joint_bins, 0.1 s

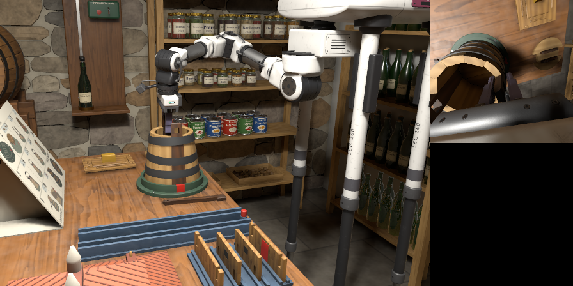R joints 73 108 -89 117 -80 88 43, 659 -131 178, 0 -14 -99, 1 -99 14, 24. Torso joints 664. Base. Camera 935 1109 502, -33 -90 -29, -94 33 2

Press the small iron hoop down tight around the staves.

128 129 130 128 130 129 128 56 128 128 128 128
